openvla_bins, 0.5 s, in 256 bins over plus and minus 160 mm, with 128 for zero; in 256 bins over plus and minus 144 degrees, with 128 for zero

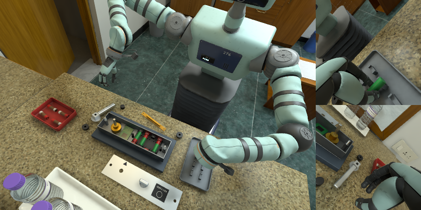R -212 -100 737, -8 61 79, -64 57 -51, 19, tips 13 24 104, 20 55 105, 6 55 105. L 169 200 651, -13 71 69, -37 61 -70, 2, tips 13 -29 104, 13 -51 105, 5 -36 60. Base. Camera 646, 8 -61 -79

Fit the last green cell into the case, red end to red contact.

128 128 128 128 128 128 59 128 128 128 128 128 128 128 128 128 103 96 103 129 117 114 1 128 128 128 128 128 128 128 128 125 128 128 128
